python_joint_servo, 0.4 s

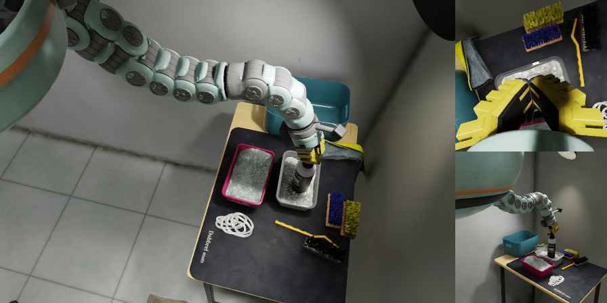R joints 36 15 1 13 -6 -25 -163, 647 -345 209, 27 -37 -89, -81 -59 0, 0. Torso joints 721. Camera 233 -623 965, 27 45 -85, 86 -51 0
arm.servo_j([0.620, 0.268, 0.022, 0.233, -0.106, -0.431, -2.838])
arm.gripper.move(0.000)
torso.move(0.721)

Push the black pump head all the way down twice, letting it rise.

arm.servo_j([0.619, 0.273, 0.023, 0.225, -0.102, -0.433, -2.839])
torso.move(0.720)
